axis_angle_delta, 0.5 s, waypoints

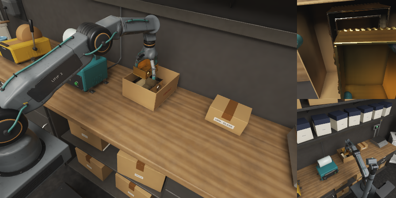R 743 -138 1078, 10 -3 -99, 63 78 5, 134, tips 0 -77 147, 63 38 148, -63 38 148. Camera -55 -531 1557, 72 33 -61, 49 -87 10

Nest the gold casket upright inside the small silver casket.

position: 1.5 -0.9 -0.1; rotation: -0.13 -0.33 0.93 2.5; gripper: 14.2; thumb: 0.0 -0.1 0.0; index: 3.9 0.6 -2.2; middle: -4.4 0.9 -2.6
